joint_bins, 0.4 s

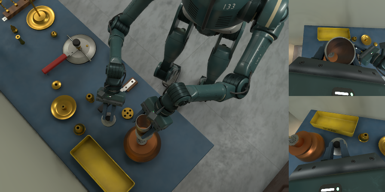R joints 39 27 -26 95 -152 70 17, 638 -212 902, 74 14 -66, 19 -98 0, 21. L joints 73 -2 -39 67 -142 82 11, 653 -52 1063, 58 -39 -71, -56 -83 0, 58. Torso joints 348. Base. Camera 839 60 2047, -29 -14 -95, -43 91 -1

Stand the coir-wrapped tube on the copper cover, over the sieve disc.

128 128 128 128 128 128 128 0 130 124 127 107 126 114 121 112 128 128 128 128
